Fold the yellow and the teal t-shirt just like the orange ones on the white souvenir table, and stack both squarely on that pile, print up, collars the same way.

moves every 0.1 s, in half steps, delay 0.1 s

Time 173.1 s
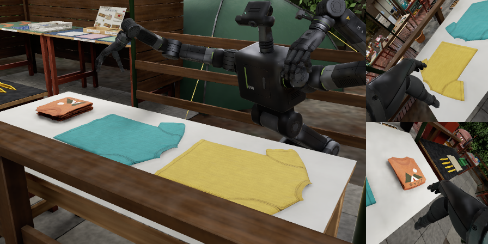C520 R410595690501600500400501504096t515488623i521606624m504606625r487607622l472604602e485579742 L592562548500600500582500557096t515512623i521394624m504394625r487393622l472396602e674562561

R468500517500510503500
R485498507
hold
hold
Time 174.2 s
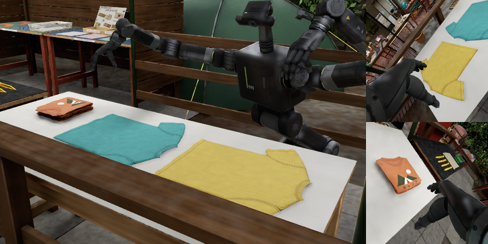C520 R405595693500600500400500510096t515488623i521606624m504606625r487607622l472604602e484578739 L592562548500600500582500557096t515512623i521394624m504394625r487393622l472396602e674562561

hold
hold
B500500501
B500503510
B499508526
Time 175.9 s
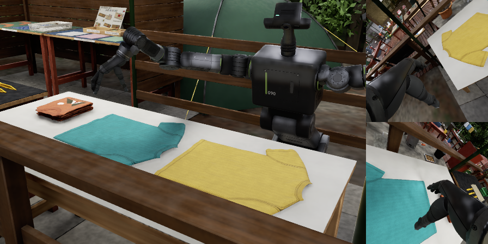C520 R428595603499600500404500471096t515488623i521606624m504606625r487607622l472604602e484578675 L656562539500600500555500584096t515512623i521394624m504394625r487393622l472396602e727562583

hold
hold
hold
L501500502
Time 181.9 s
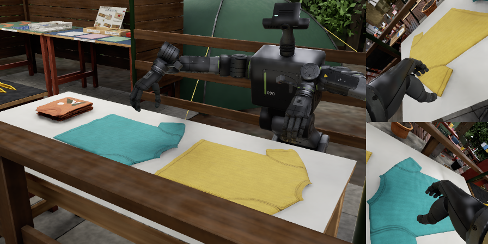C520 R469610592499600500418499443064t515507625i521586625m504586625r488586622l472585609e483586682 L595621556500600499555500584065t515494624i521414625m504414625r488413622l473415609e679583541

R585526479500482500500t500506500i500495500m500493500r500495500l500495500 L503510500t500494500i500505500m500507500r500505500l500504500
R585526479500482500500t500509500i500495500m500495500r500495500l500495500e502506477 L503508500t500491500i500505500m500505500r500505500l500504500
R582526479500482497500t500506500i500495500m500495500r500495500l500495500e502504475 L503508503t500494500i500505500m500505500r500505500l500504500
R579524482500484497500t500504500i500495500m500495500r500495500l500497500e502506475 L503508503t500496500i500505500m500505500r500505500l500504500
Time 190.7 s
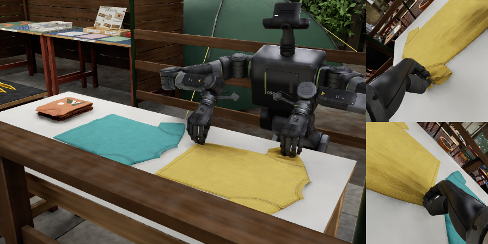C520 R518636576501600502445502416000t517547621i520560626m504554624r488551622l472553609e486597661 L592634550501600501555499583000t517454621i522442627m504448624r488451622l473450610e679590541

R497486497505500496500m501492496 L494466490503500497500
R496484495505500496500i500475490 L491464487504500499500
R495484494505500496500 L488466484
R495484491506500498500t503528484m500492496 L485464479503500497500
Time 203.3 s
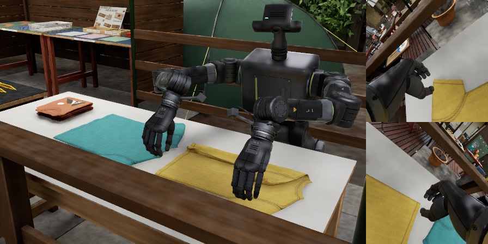C520 R484619519500600500445500416030t515525624i521569625m504569625r487570622l473571609e482587617 L539619461500600500555500583030t515476624i521431625m504431625r487430622l472428609e620583520

hold
hold
hold
hold
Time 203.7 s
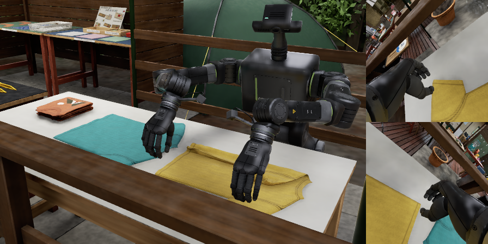C520 R483620519500600500445500416030t515525624i521569625m504569625r487570622l473571609e482587616 L538620460500600500555500583030t515476624i521431625m504431625r487430622l472428609e620584521

hold
hold
R500506500t500499500i500501500l500501500 L501506502i500501500r500501500
R500514500 L501514502
R500520500 L503520500
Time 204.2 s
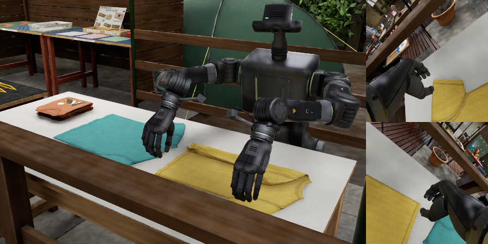C520 R483621519500600500445500416030t514524624i521569625m504569625r487570622l473572609e482588616 L538621460500600500555500583030t515476624i521431625m504431625r488430622l472428609e620584520

R500522500 L502522499t500499500
R500524500 L502526499
R500528500 L500528500
R500528500 L502528499
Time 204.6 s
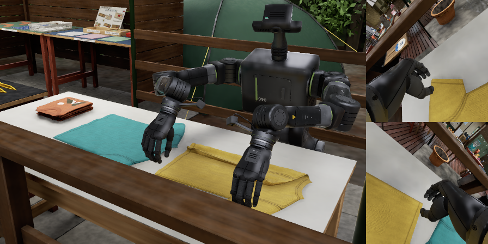C520 R483625518500600500445500416031t514524624i521570625m504569625r487570622l473572609e482590616 L538625460500600500555500583029t515475624i521432625m504431625r488431622l472428609e620586520

R500528500 L502528499
R499526498 L503528500
R499526498 L501524502
R500520500 L502520499
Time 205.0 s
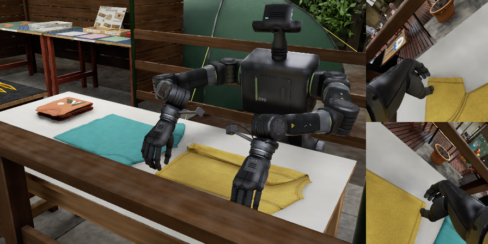C520 R483632518500600500445500416031t514524624i521570625m504569625r487570622l473572609e482593616 L538632459500600500555500583029t515475624i521432625m504431625r488431622l472428609e620590520

R498516501 L502518499
L501510502
R501502502
hold
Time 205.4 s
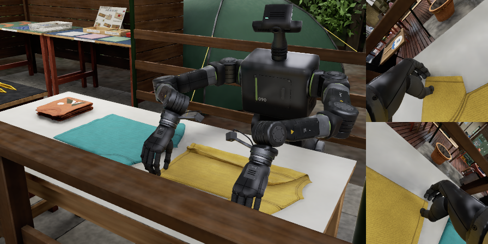C520 R482636517500600500445500416031t514524624i521570625m504569625r487570622l473572609e482595616 L538636459500600500555500584029t515475624i521432625m504431625r488431622l472428609e620592521

hold
R501498502
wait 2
R501500502 L503500503
R501502502 L503502503
R501504502 L501506502
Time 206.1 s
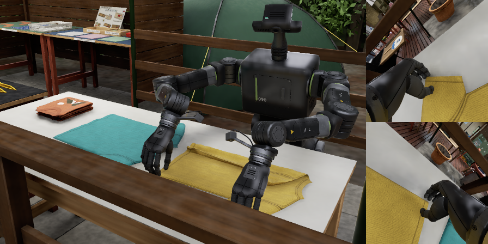C520 R482636517500600500445500416031t514524624i521570625m504569625r487570622l473572609e482596616 L538636459500600500555500583029t515475624i521432625m504431625r488431622l472428609e620592521

R501504502 L501506502
R501504502 L501506502
R500506503 L503506503
R501506502
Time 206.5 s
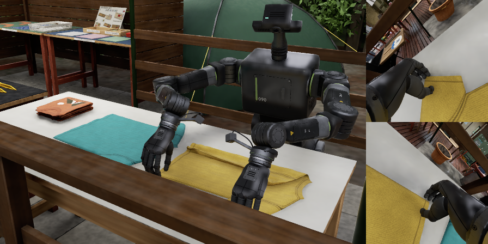C520 R482637517500600500445500416031t514524624i521570625m504569625r487570622l473572609e482596616 L538637459500600500555500583029t515475624i521432625m504431625r488431622l472428609e620592521

R500508500t501500501
L501508502t501501500
R500508503t501501501i500499501m500498500r500498500l500498500 Lm500501500
R501508504t501504499i500499500r500495500l500495500
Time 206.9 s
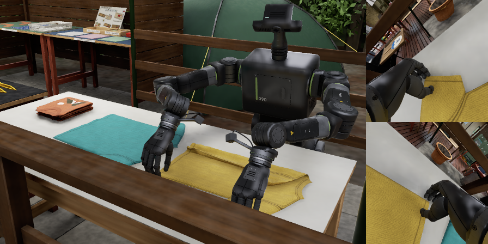C520 R482637517500600500445500416031t514524624i521570625m504569625r487570622l473572609e483596616 L538637459500600500555500583028t514474624i521432625m504431625r488431622l472428609e619592521

R502506506t502513497i500494499m500496499r500495500l500494500 Lt501499500i500502500m500503500r500502500l500503500
R502506506t501503500i500496500m500497500r500498500l500498500 L503508503t501494499i500503499m500501500r500505500l500506500
R502504506t501510498i500495499m500498499r500497500l500497500 L504506505t502481495i499510498m500504499r500505500
R504504507t502521493i500489497m500494498r500497500l500497500 L505506506t504468488i499516495m500507497r500504500l500504500
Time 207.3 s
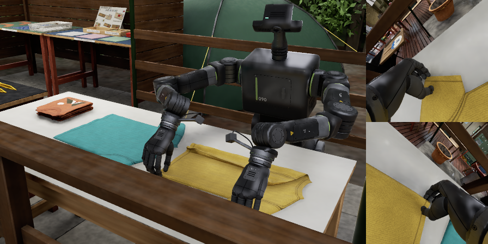C520 R483637518500600500445500416020t515531623i521566625m504566625r487565622l472567609e482597617 L538637459500600500555500583026t514474624i521433625m504433625r488433622l472431610e619593521

R504504507t504533484i499481493m500490496r500496500l500496500 L505506506t504467485i499517494m500509497l500502500
R504502507t504527487m500491497l500497500 L507502508t503478489i500513495m500508498r500503500l500503500
R504500507i499487495m500493498r500497500l500497500 L507502508i500514495m500506499r500504500l500504500
R505502509t503519491i500486495r500497500l500497500 L505504509t503483491i500515495m500505499r500504500l500504500
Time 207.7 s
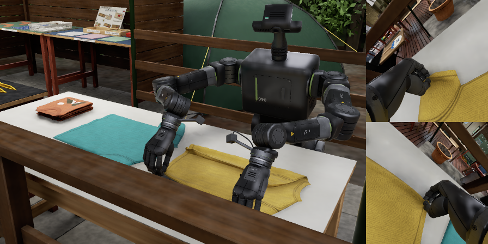C520 R483638519500600500445500416000t516546618i520559623m504559623r487561622l472563609e482597618 L539637460500600500555500583000t516452618i521441623m504441622r488438622l472436610e622593520

R505504509t504519490i500484494m500493498r500497500l500497500 L505504509t503482491i499517494m500505499r500504500l500504500
R507506508t504520490i500483494m501492498r500497500l500497500 L505506509t503481491i499518494m501505499r500503500l500503500
R505506506t503520489i499482494r500497500l500497500 L507508508t503481490m501506499r500503500l500503500
Rt503521488m501492497 Lt503480489i498520492m501507498r500503500l501503500
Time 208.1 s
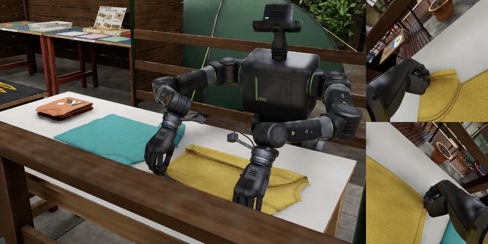C520 R484638520500600499445499417000t516547619i521560624m504558623r487558622l472560609e481597618 L539637461499600500555501583000t517451618i522440624m504443623r488442622l472440610e623593520

Rt503522488i500480493m500491497r500497500l500498500 L504508507t502479488m500508497r500503500l501503500
R501508504l500498500 Li497521492
Rt504523487 Lr500502500
Rt503524487i496480492m501491496r500498500l500498500 Ll500501500
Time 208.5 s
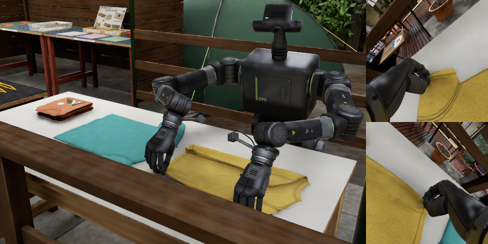C520 R484637520500600499445499417000t517547619i523558625m504556624r487555622l472557609e481597619 L540637461499600499555501583000t516451619i522440625m504444623r488446622l473444610e624593520

Lt503478487i497522491m501508497r500502500l500502500
R503508503r500498500l500498500
Ri500478491m501491496 Lt503478487m500508497
Rt505524486 Li492517492m500509496r500501500l500501500
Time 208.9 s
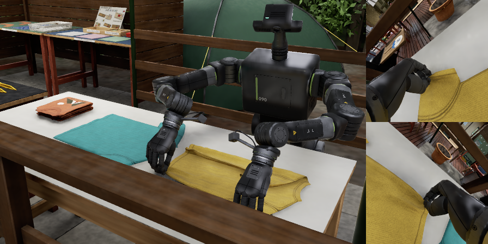C520 R485637520500600499445499416000t515548620i518559625m504556624r487553622l472555609e481597618 L540637461499600499555501584000t517450619i528445625m504444624r488448622l473446610e624593520

Rm500490496r500499500 Lt503479488
Rt502524486i492483492m500490496l501499500
Ri490485493r500499500 Lt504479488i493517492
Rt503524486r500499500l500498500 Li493518492m501510496r500501500l500501500
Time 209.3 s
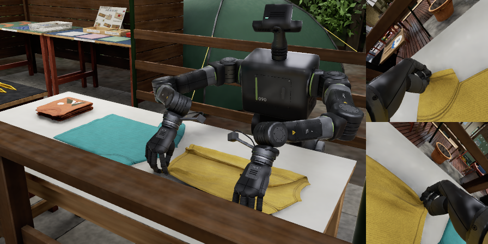C520 R484637520500600499445499417000t517549620i529553624m504555625r487551622l472554609e481597619 L540637462499600500555501583000t515448619i527445625m503444624r488448622l473446610e624593520

R501504504i492483492m501489495 L503500503
R500502506500500500500i498480491 L502490509
R500498506i501478490 L505480509499500498500t504479487m502511495r500501500l500501500
R501494507500500503500r500499500 L506470510i492518492
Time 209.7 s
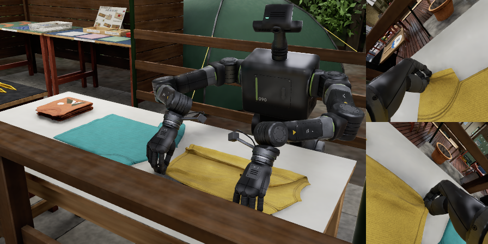C520 R484637520500600499445499416000t514551619i518558626m503557626r487551622l472552609e481597619 L540637462500600500555500584000t515448619i528446625m503444625r488449622l472447610e624593519

R505488509497500503500 L509464513
R505484509 L510464518498500501500i494520491
R505482509497500503500 L511462519497500503500t509479488i500523490m502515493r500501500
R505484509495500504500 L513464521l500501500
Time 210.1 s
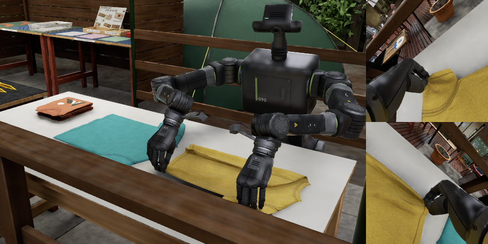C520 R485636521499600497445497416000t515551619i518558626m504557626r487550622l472552609e480597620 L541631464499600499555501583000t510447618i519443626m503440627r487450622l472448610e627591519

R506484510495500504500 L514464522496500501500i498523489
R508484512494500502500 L516464528496500501500t508478487
R508484512494500502500 L519464531496500501500
R507484515493500504500 L522466534497500503500
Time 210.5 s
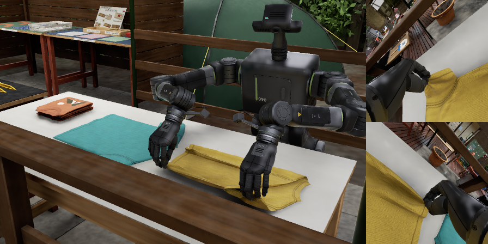C520 R486633523496600495445493417000t515551619i518558626m503557626r487550622l472552609e479596622 L544624468498600496555505583000t511447618i523446626m503440628r487451622l472449610e633589518

R507486515494500505500 L521470537495502504500e534488497
R509486516494500505500 L523472539495502504500
R509488513494500505500 L524474537495500504500
R507490515493500504500 L524478537495500504500
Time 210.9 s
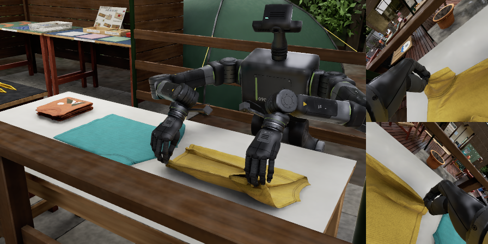C520 R487630525493599490445488417000t515551619i518558626m503557626r487550622l472552609e477596625 L548617475496600492555509583000t511447618i523446625m503440628r487451622l472449610e640586517

R506492513494500502500 L521480537493500504500
R506492513494500502500 L521482537494500502500
R508492512495500504500i501477490 L522484534495500504500
R506494510495500504500 L519486531495500504500
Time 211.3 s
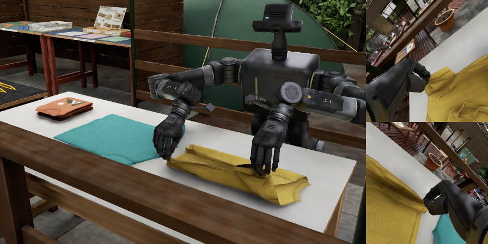C520 R488628527491598485446483418000t515551619i518558626m503557626r487550622l472552609e476596628 L553614482493599488555514583000t511447618i523446625m503440628r487451622l472449610e647586517

R504496507 L513492521
Rt504523487m501487494 L505496509
R501498502
Rl500499500
